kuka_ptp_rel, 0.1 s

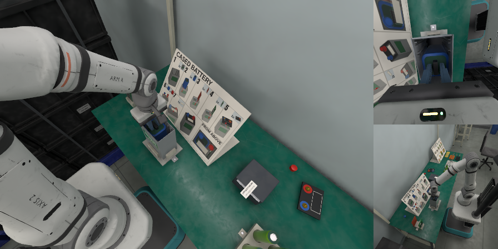R joints -19 6 133 0 41 -66, 390 117 969, 0 0 -100, -100 7 0, 20. Torso joints 480. Base. Camera 228 -207 1537, 37 35 -86, 69 -73 0

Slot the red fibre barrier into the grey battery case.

PTP_REL {A1 0.00, A2 -1.02, A3 -0.61, A4 0.00, A5 1.60, A6 0.00}
GRIP(27.1)
